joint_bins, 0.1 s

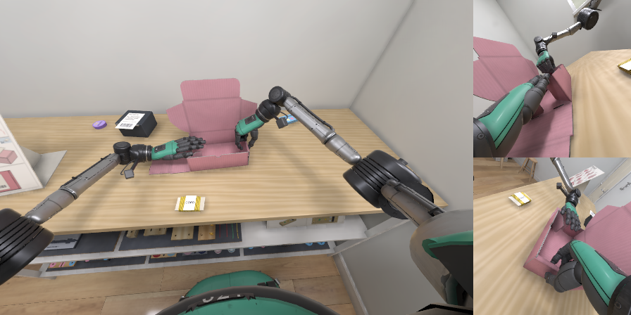R joints 59 28 -45 69 84 -82 -62, 554 -115 53, -1 0 -100, 4 100 0, 4, tips 15 35 123, 16 61 124, 6 46 67, -10 40 59, -21 40 54. L joints 53 33 -58 52 139 -67 -97, 549 111 2, 2 -62 -79, -16 77 -61, 27, tips 50 -106 74, 26 -143 97, 4 -153 102, -18 -145 97, -40 -124 84. Torso joints 284. Base. Head -8 43. Camera 115 -12 487, 66 -11 -74, -14 -99 1

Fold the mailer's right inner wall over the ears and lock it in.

128 128 128 128 128 128 128 0 128 128 128 128 128 128 128 128 128 128 128 128 128 129 127 128 128 128 128 128 128 128 85 128 128 128 128 128 128 128 128 128 128 128 128 128 128 128 128 128 128 128 128 128
